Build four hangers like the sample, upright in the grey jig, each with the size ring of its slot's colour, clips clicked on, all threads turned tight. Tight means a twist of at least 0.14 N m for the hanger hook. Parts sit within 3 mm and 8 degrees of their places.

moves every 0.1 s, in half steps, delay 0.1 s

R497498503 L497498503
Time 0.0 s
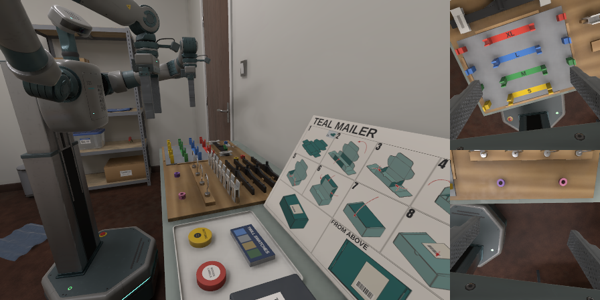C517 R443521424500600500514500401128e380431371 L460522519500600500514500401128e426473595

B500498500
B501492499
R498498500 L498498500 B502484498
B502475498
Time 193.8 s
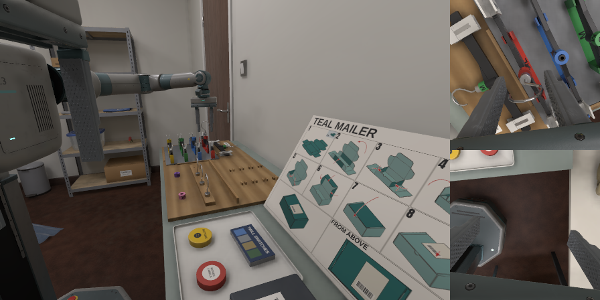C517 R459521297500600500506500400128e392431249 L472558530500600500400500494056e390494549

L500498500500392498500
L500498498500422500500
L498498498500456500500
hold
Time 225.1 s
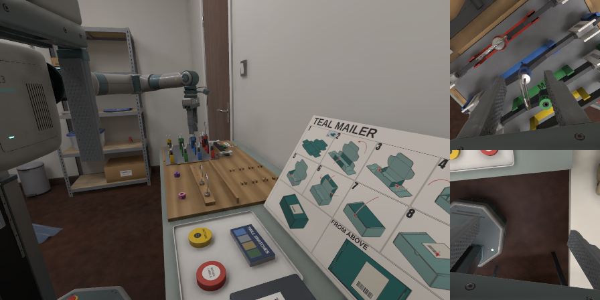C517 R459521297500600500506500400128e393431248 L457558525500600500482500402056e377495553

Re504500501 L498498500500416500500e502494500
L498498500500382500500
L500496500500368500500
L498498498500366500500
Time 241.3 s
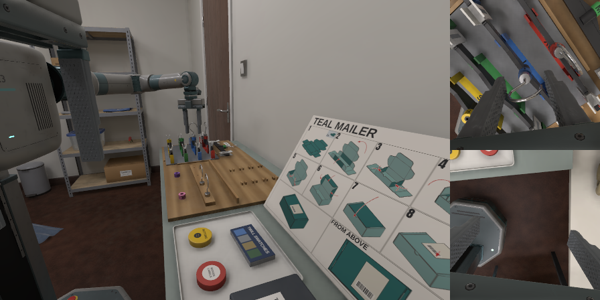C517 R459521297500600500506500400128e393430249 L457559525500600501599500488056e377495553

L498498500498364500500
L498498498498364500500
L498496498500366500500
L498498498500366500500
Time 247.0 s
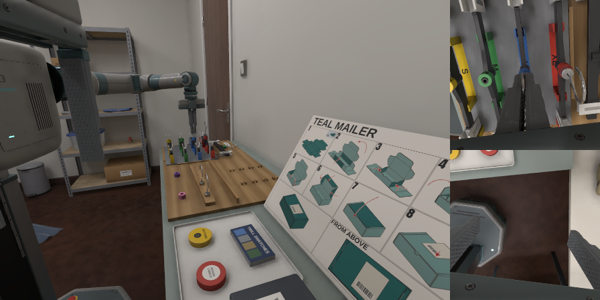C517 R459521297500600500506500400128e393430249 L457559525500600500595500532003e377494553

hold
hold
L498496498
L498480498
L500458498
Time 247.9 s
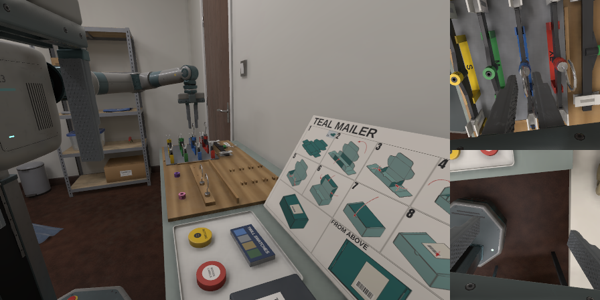C517 R459521297500600500506500400128e393430249 L457550524500600500595500531022e378492553

L520452391e573476477
L523482376
L523508369
L521522368
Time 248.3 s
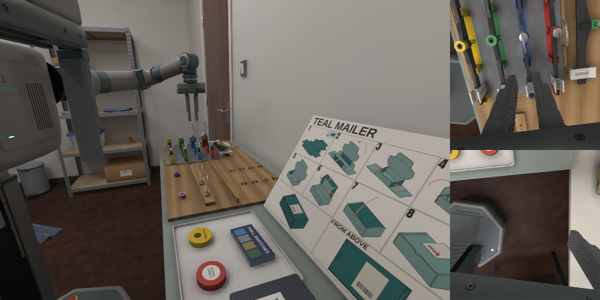C517 R459521297500600500506500400128e393430249 L461540509500600501595500531022e388489550

L523528369
L523530369
L523530369e593502450
L523530369
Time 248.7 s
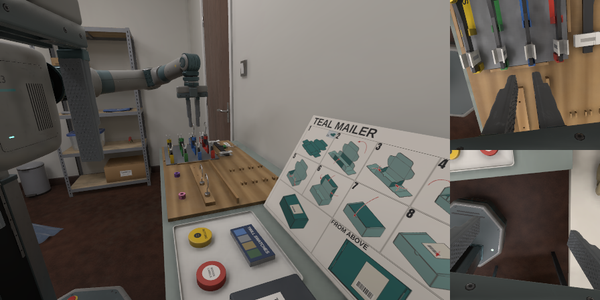C517 R459521297500600500506500400128e393430249 L465544487500600501595500531022e403489543

L523530369
L523530369
L523530369498502498500
L523528369e592510417
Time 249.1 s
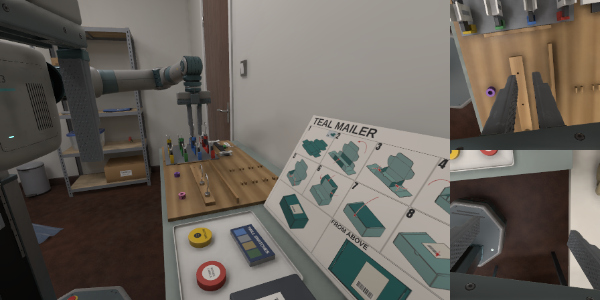C517 R459521297500600500506500400128e393430249 L469549465500600501595500531022e419490533

L521528370e589508412
L524528371
L523528376
L522528382
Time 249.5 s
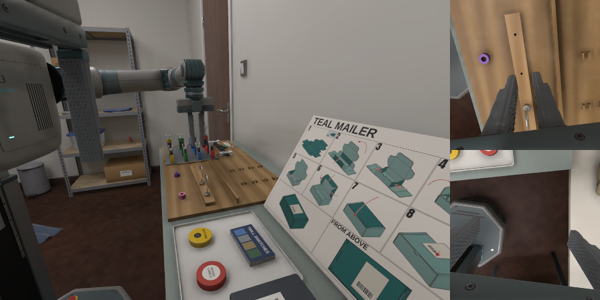C517 R459521297500600500506500400128e392430249 L473554444500600500595500530022e434491519

L519524395
L515520412
L510514434
L506510455
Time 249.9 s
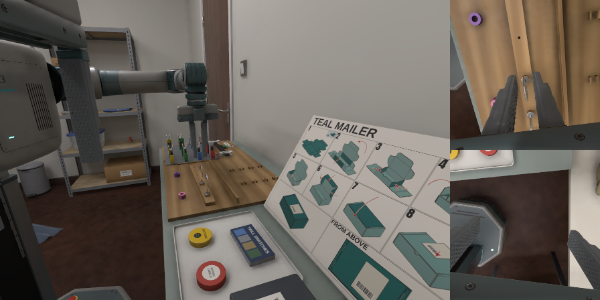C517 R459521296500600500506500400128e392430249 L477559425500600500595500530022e445494504

L502504475
hold
hold
hold
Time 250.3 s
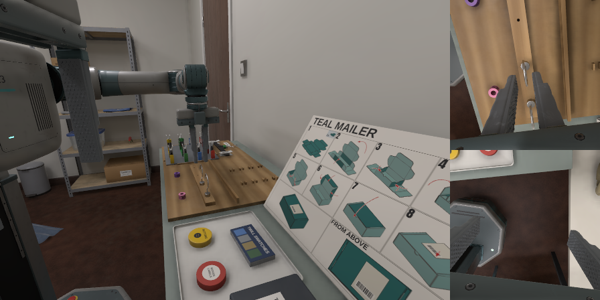C517 R459521296500600500506500400128e392430249 L478560419500600500595500530022e448495498

hold
hold
L499498504
L497500507
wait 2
L498498502
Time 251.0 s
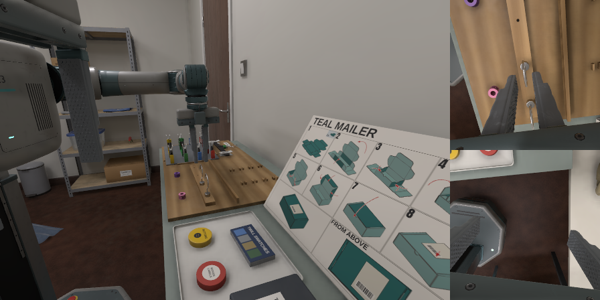C517 R459521296500600500506500400128e392430249 L478561419500600500595500530022e448495499

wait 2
L498516500
L498538500
L498558502
L498566502
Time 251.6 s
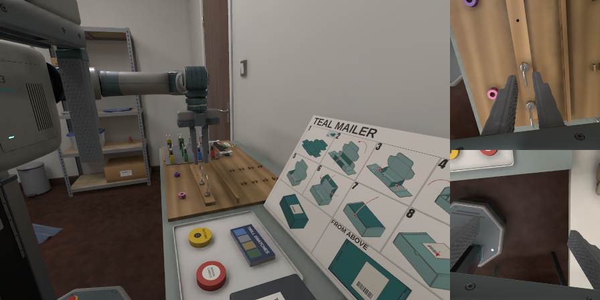C517 R459521296500600500506500400128e392430249 L478563419500600500595500530022e448496499

L498562502
L497554503
L498538500
L496524501
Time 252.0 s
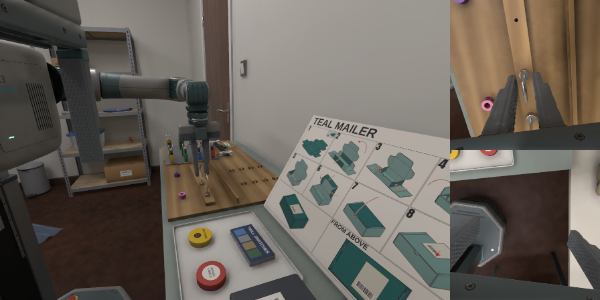C517 R459521296500600500506500400128e392430249 L479574420500600500595500530022e448503499

L498512500
hold
hold
hold
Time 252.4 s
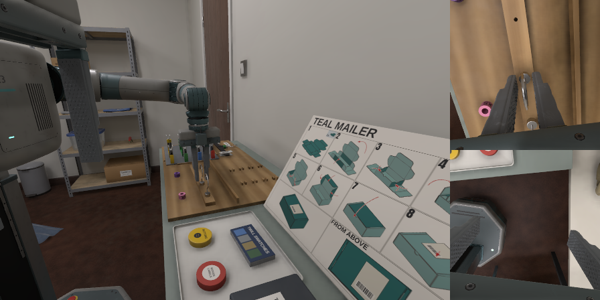C517 R459521296500600500506500400128e392430249 L479577420500600500595500530022e448505499

L498498502500500500478
hold
hold
hold
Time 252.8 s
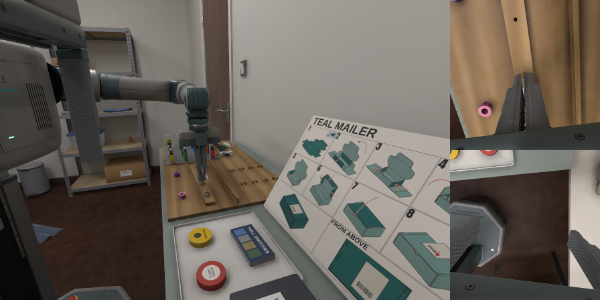C517 R459521296500600500506500400128e392430249 L479577420500600500595500530003e448505499

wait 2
L497480503e502482500
L497458505
L493428514
L486412530
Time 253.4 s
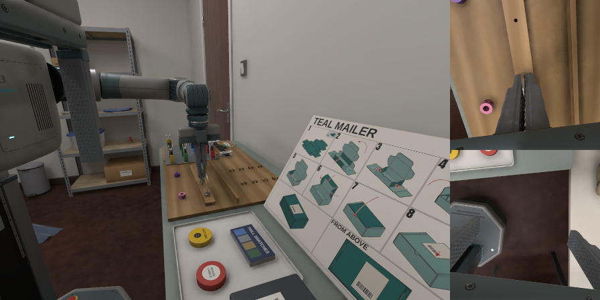C517 R459521296500600500506500400128e392430249 L479573420500600500595500530003e448502499

L477410559
L466422586
L460444610
L456464621
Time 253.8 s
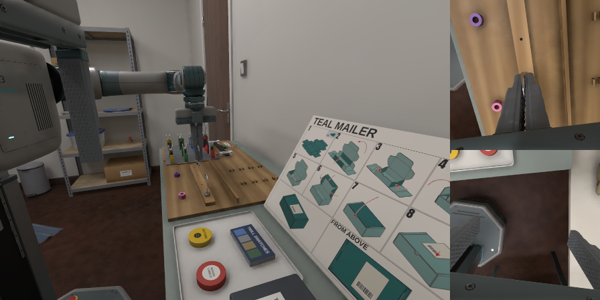C517 R459521296500600500506500400128e392430249 L475559429501600500595499530003e444495506

L453482628
L451490628
L451494628e403496594
L451494628e397496589
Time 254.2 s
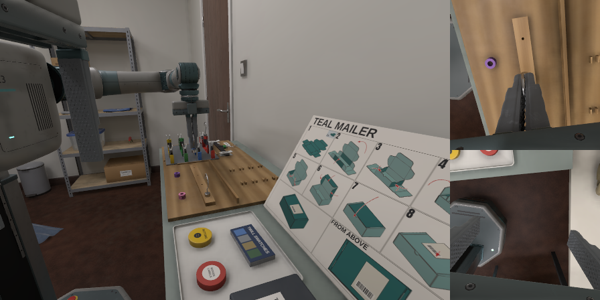C517 R459521297500600500506500400128e392430249 L468556450501600500595500530003e430493524

L451494628e392498584
L451494628e388502577
L451494628e387500569
L451496628
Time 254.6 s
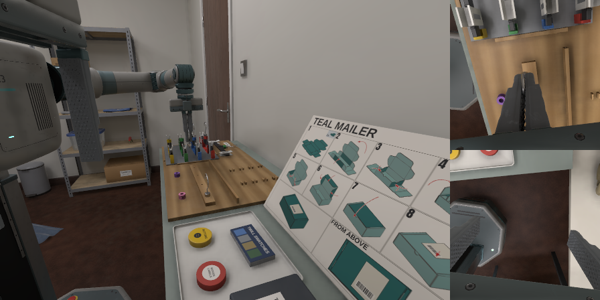C517 R459521297500600500506500400128e392430249 L460555472500600500595500530003e411492539

L453496628
L453496628
L453494628
L451494628
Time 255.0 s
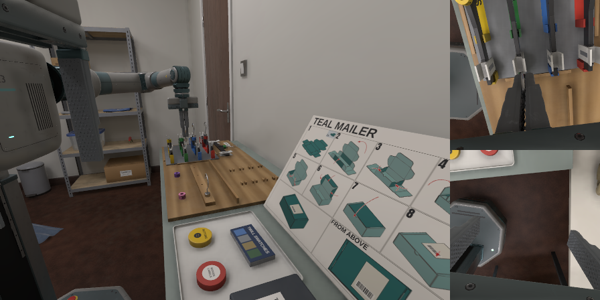C517 R459521297500600500506500400128e393430249 L452555493500600499595500530003e391493549

L452494624
L455496617
L462496601
L468496585
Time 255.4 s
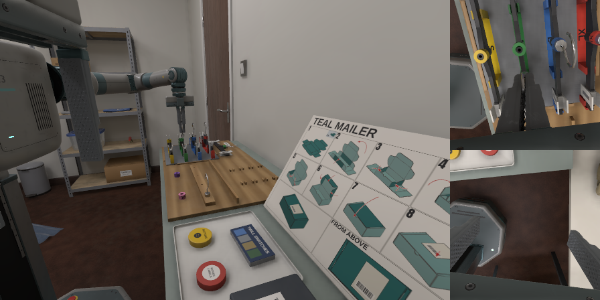C517 R459521297500600500506500400128e393430249 L445554514500600499595500530003e372493554

L476496565
L482496545
L489496525
hold
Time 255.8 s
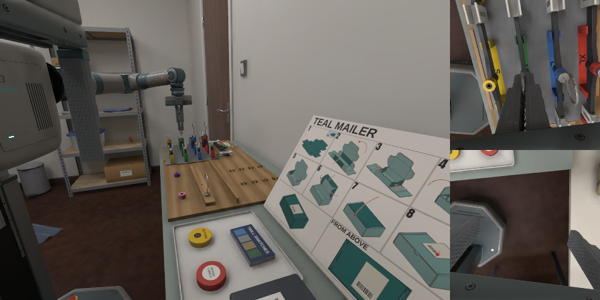C517 R459521297500600500506500400128e393430249 L441554525500600500595500530003e362494555

hold
L498498498
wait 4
L497498497
hold
L499498496
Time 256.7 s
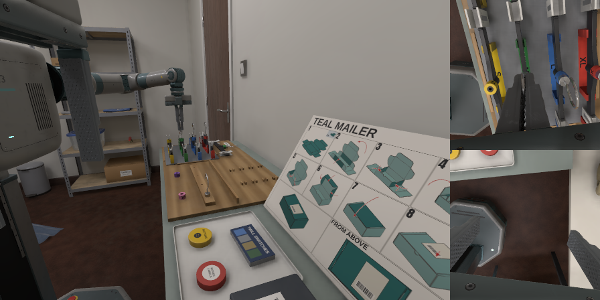C517 R459521297500600500506500400128e393430249 L440554525500600500595500530003e361493555

hold
hold
L501500487
L503504477
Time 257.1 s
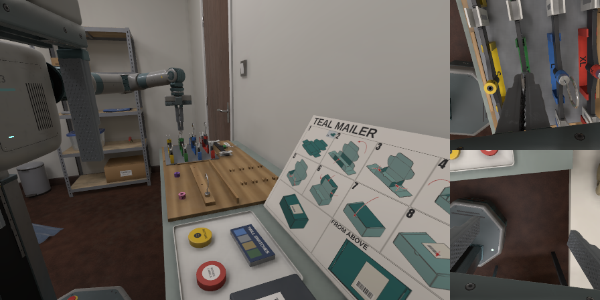C517 R459521297500600500506500400128e393430249 L441554525500600500595500530003e361493555

L504506472
L505506476
L503506485
L500506492
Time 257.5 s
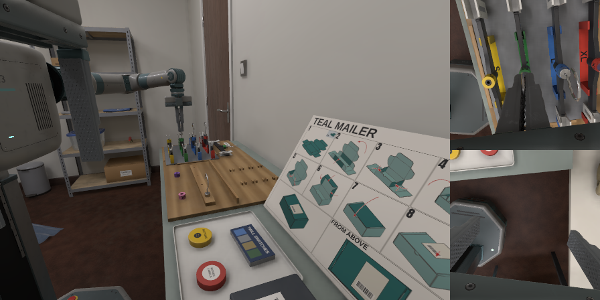C517 R459521297500600500506500400128e393430249 L441555522500600500595500530003e364494555

L499508496
L498508498
L498508498
L498506498
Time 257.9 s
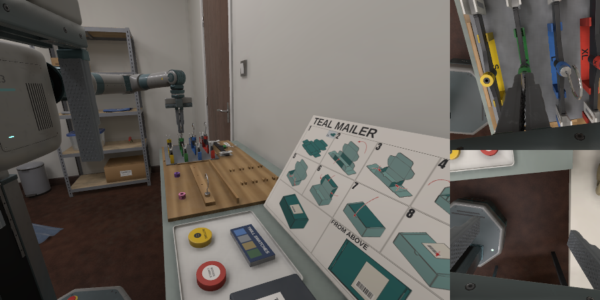C517 R459521297500600500506500400128e393430249 L442557521500600500595500530003e364494555

hold
hold
L500500500500544500500
L500498500500588500500
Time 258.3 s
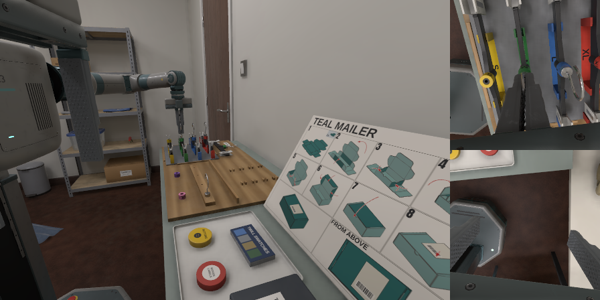C517 R459521297500600500506500400128e393430249 L442557521500600500595500530003e364494555

L500498500500624500500
L498498498500636500500
L498498498500638498500
L498498498500638498500
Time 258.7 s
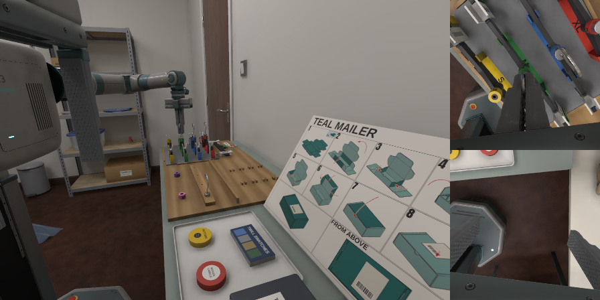C517 R459521297500600500506500400128e393430249 L442558521500600500596500473003e364494555

Re502500502 L498498498500638500500e502494500
L500498498500638500500
L500498498500638500500
L500498498500634500500
